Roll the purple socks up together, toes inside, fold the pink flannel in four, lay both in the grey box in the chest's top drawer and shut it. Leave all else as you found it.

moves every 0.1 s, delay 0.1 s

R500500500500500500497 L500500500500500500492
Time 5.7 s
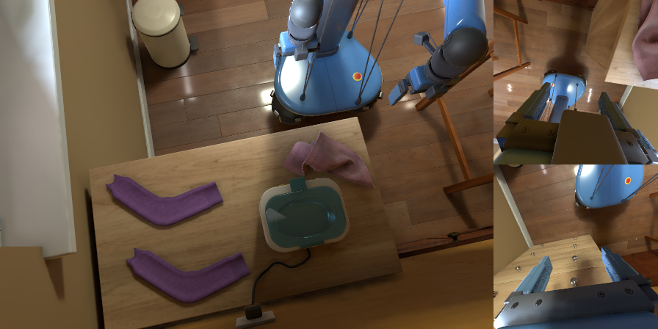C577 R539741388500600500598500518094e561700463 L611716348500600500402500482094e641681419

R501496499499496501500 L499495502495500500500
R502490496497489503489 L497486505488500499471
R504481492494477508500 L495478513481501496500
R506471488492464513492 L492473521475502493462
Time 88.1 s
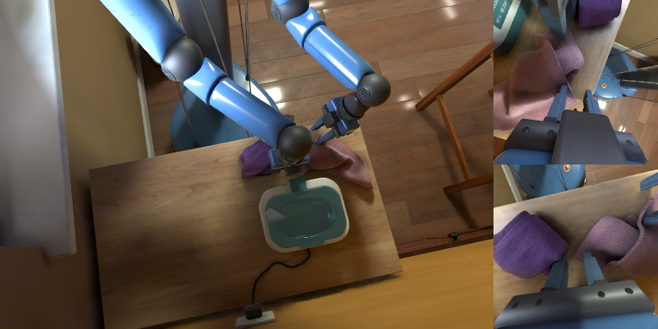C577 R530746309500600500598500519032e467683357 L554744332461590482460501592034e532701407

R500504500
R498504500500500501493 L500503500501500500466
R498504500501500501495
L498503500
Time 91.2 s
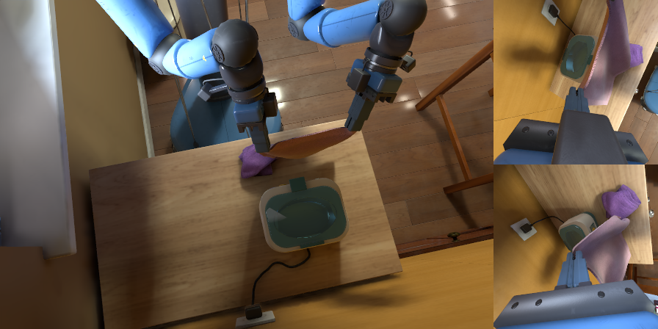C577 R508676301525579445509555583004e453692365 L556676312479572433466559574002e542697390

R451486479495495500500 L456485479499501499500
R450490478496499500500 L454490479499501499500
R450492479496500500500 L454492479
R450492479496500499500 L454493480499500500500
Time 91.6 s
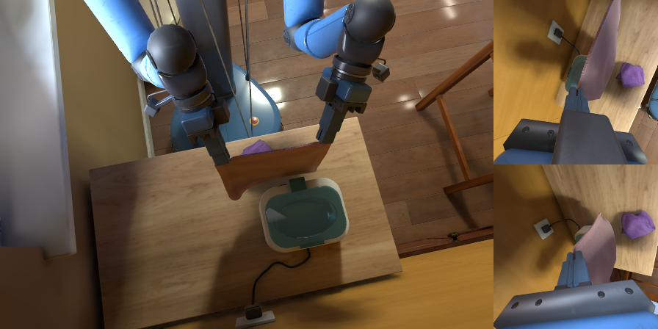C577 R486670292530575440502562579004e443694361 L537669302479570432468561573002e536696382

R450493479497501500500 L454493480498500500500
R450496479 L454495480
R452499479 L456500480
R455504479501501501500 L459506480
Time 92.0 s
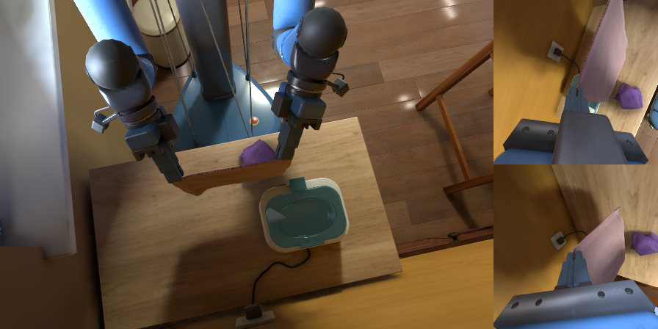C577 R465667283530572438503564577004e433694357 L516667294479569431468562571002e528694376

R459510480503501502500 L463511481501500500500
R464515482504500502500 L467516482503500500500
R468518483504500502500 L471520483503499500500
R471520484504501501500 L474521485503499500500
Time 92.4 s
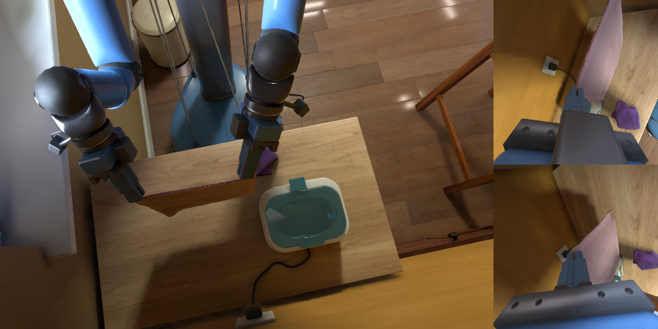C577 R447672275529576442502561580004e426694354 L499672285478571433468560573002e521693374

R474519486504501501500 L477519487503500500500
R480514490 L483515490503500500500
R487508493501501501500 L490510493
R494504497 L497506497
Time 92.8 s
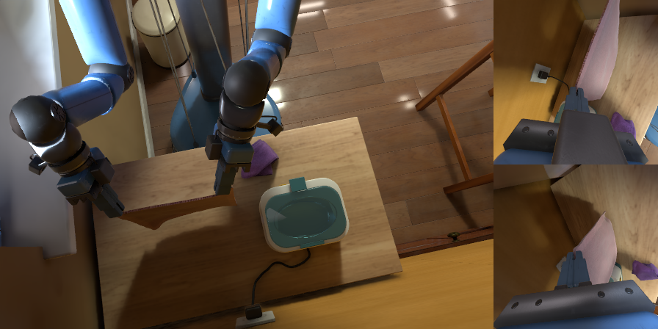C577 R437680269529579445501557582004e422693354 L489679280478573436467557576002e518692373

hold
hold
hold
hold
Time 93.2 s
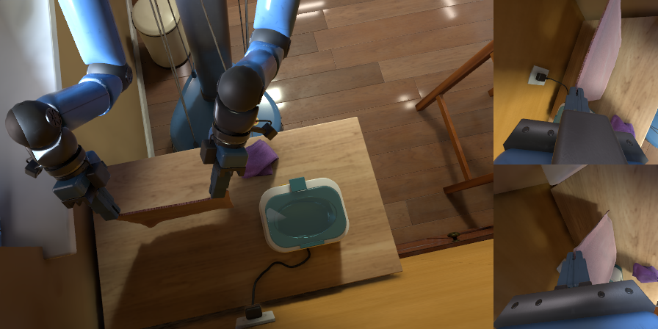C577 R436680269528579445502557582004e422693354 L488680279477573436467557576002e518692373

hold
hold
R501500500500500501500
hold
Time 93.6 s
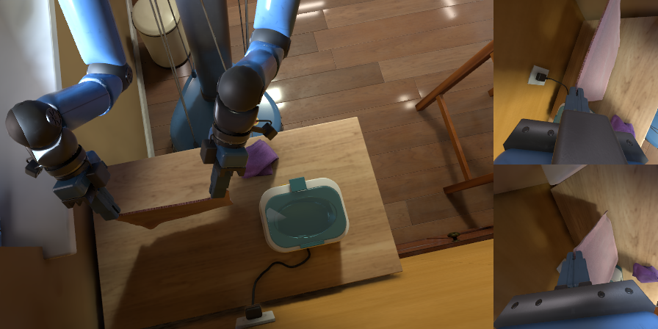C577 R436680269528579445502557582004e422694354 L488680279477573436467557576002e518692373

hold
hold
hold
hold
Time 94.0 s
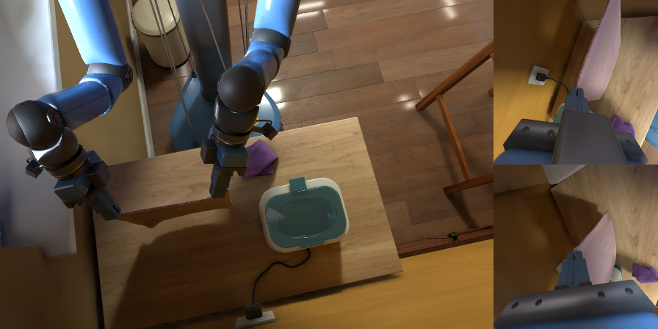C577 R436680269528579445501557582004e422693354 L488680279477573436467557576002e518692373

hold
hold
hold
R499502505500501501500 L502504506501499499500
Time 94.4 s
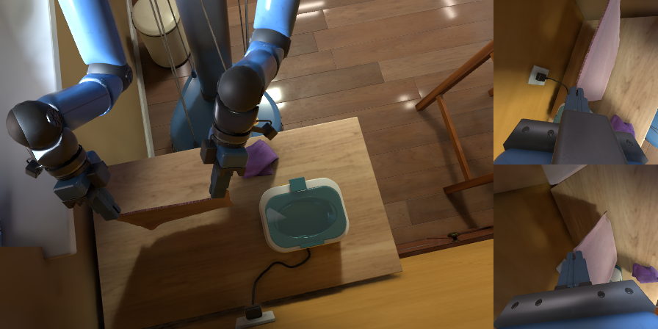C577 R436680269528579445501557582004e422693354 L488680279477573436467557576002e518692373

R498507512501501502500 L501509513
R496513523501502503500 L499515523502499499500
R494519532502502503500 L497520532503499499500
R493521537502502504500 L496523538503499498500
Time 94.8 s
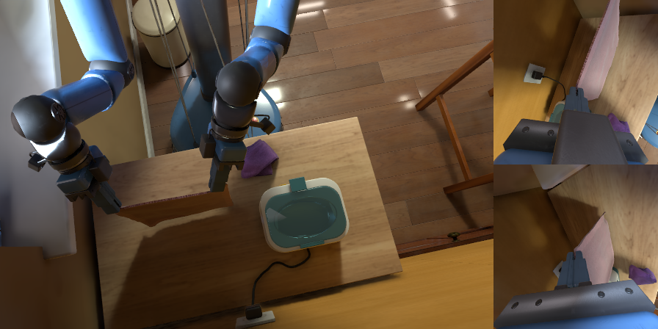C577 R435685276526580446501556583004e422697364 L487684286478574437467555576002e519695381

R492523538502503505500 L495525539503499498500
R493526538503503504500 L495527537504498499500
R493528536504502504500 L496529536505498499500
R493530533504502505500 L496532534505499498500
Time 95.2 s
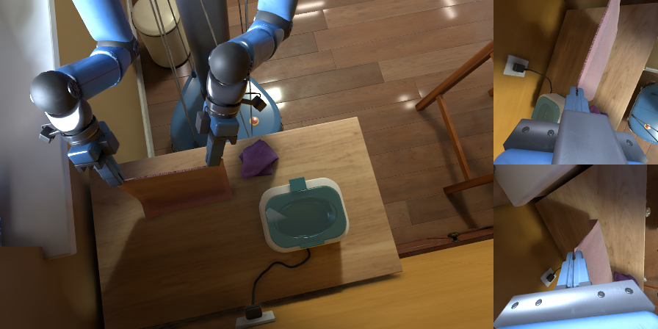C577 R432695292520583449501552585004e423701384 L484695303480577440466552578002e522699396

R493532531504502505500 L496534532505499498500
R493533531504502504500 L497535531506499499500
R494534531505502504500 L497535531506499499500
R494533530505502505500 L497534530506499499500
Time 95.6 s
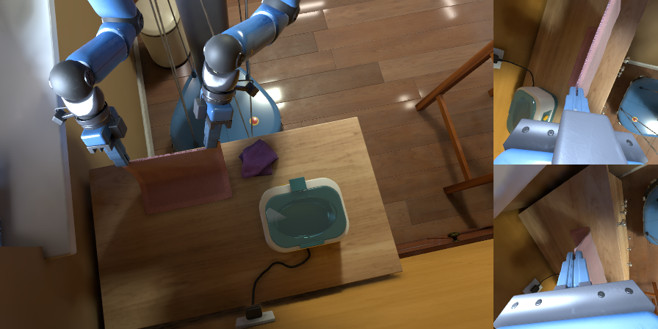C577 R429709306514587453500547588004e424700403 L481709316481582445466547581002e528701409

R494530527504502505500 L497532528506499498500
R495523520503501503500 L499525521
R497515513502501502500 L501517514503499499500
R498507506 L502509507
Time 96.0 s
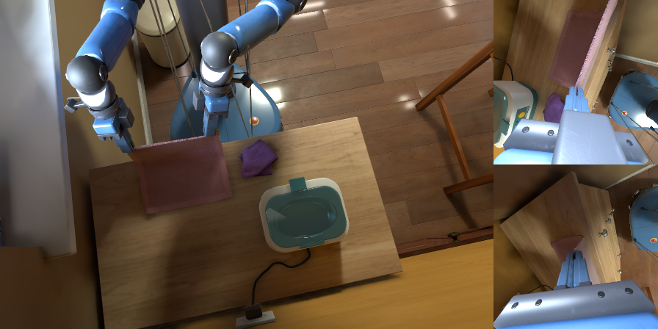C577 R427721316509590458500542591004e424697415 L479720326483585450466543584002e533701416

L502504502
hold
hold
hold
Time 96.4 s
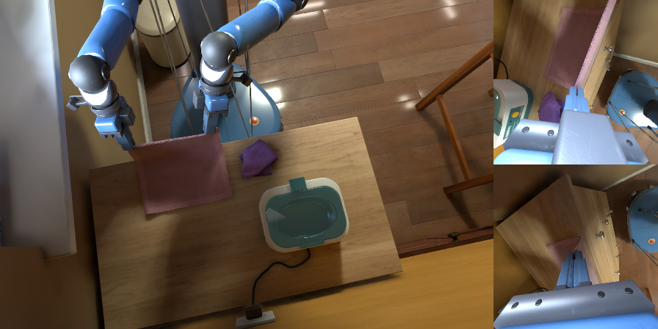C577 R427722317509591458500542591004e424697416 L479721327483585450465542584002e533701416

R501501494502500502500 L504502495503499498500
R503503486504500502500 L506504487506499497500
R505505473508500502500 L509507474511498496500
R506507462511500503500 L511509464514497495500
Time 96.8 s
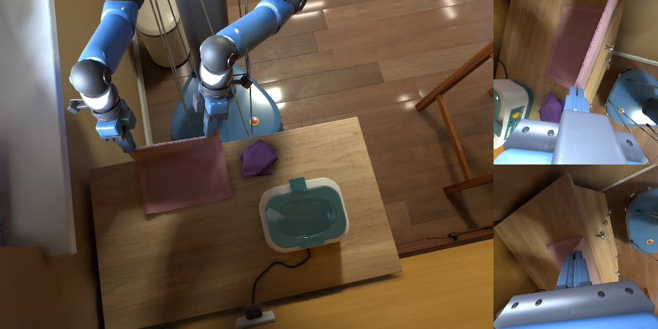C577 R428723313508592462500538593004e423700405 L480722324485588455466538586002e528701409

R508509457512500503500 L512510459516497494500
R509510457513500503500 L512512458517497494500
R508512461512500504500 L512514462516498494500
R507514466511500504500 L512516467515499494500
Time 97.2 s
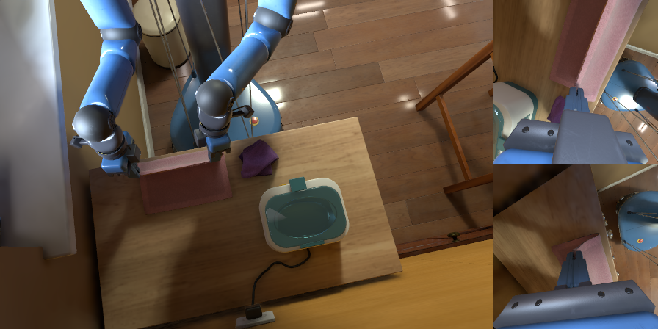C577 R431727295505598480498520598004e424700378 L483727305493597476464520591002e518696385

R507516470510500503500 L511518471513499494500
R506518472508500503500 L510519474512498494500
R505520475507500503500 L509521476511499495500
R504520478506500502500 L508521479509499496500
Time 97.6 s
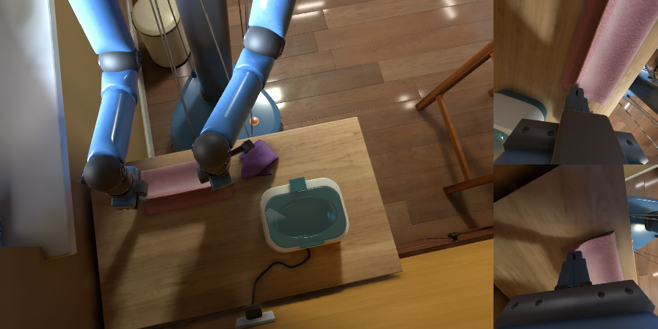C577 R434735282501600495498505600004e426696361 L486734293501600494464506593002e513688368

R503519485504500501500 L507520487506499497500
R502516493 L506518495503500498500
R501511498 L505513500
R500506500499500501517 L505508502500500499518
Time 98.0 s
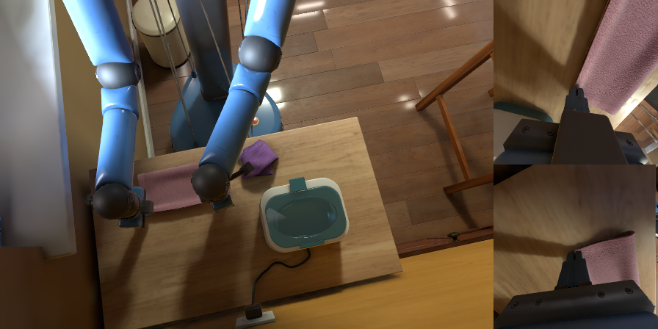C577 R435743276501600500498500600004e427694356 L487742287504600501464500593002e511684362

R500503501 L504505502
hold
hold
hold
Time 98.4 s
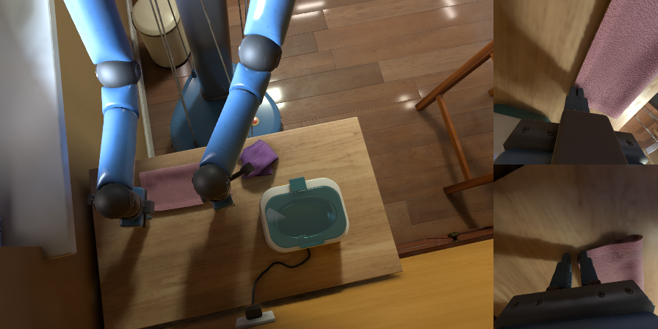C577 R434744277501600500498500600021e427694356 L487744287505600501464501593014e512684362

hold
R501499500 L501499500
R501494500 L501495501
R501488500 L501488501
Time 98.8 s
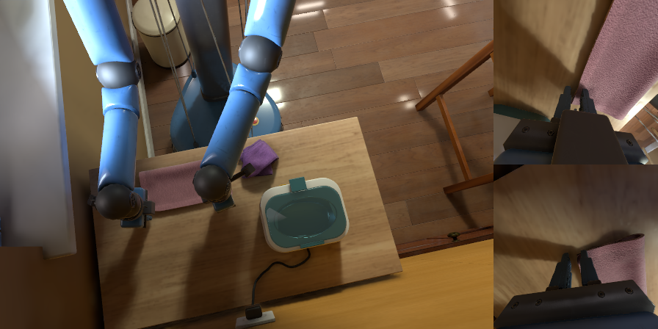C577 R435744276500600500498500600021e427694356 L488743287505600501464500593020e512684362

R500477500 L501477501
R500468501500502500503 L502467503500498500504
R502469505499510500500 L506465516497491501500
R504476510498518500506 L512467531494485502508
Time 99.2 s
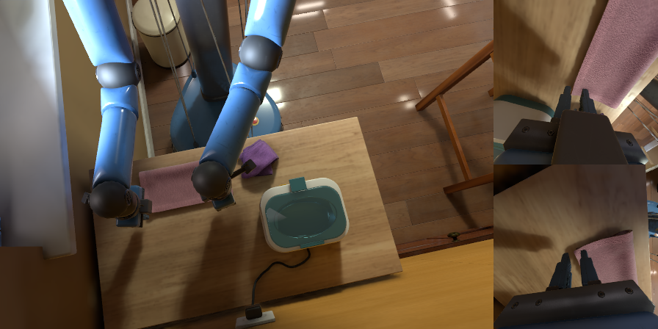C577 R435733277500600499501501600021e427694355 L488732288504600501461501592020e513686365

R505485513497523499500 L517474542490480503500
R506492514496526498507 L519480546488477504509
R506496515497529498500 L522486549488475504500
R505498514498531498505 L525490550490472505507
